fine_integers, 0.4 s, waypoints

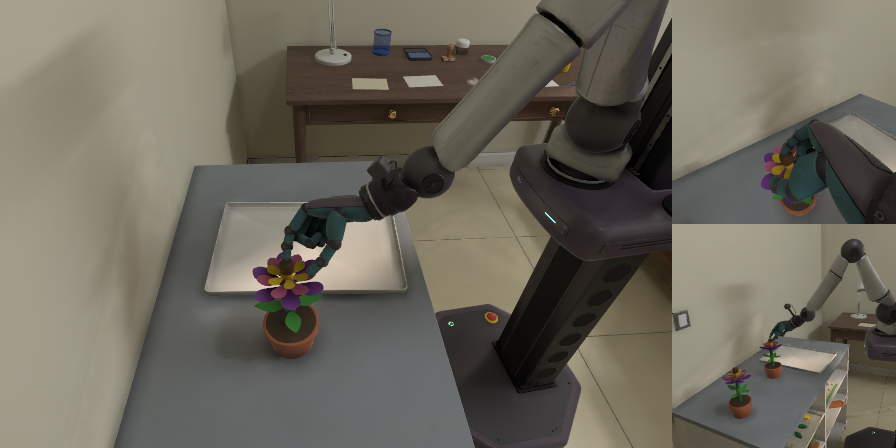R 630 137 1037, 55 49 -68, 67 -74 0, 21, tips 15 22 125, 15 72 126, 7 43 74, -10 41 66, -22 39 59. Base. Camera 672 592 1533, -15 -72 -68, -98 19 2
62969,13731,103732,-24687,-9475,-10776,2124,1487,2153,12459,1513,7247,12584,668,4307,7405,-969,4066,6580,-2159,3890,5910,0,0,0

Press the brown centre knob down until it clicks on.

62923,13750,102663,-24680,-9473,-10774,2128,1503,2133,12464,1510,7222,12584,666,4328,7360,-971,4075,6562,-2138,3892,5845,-1,-3,0
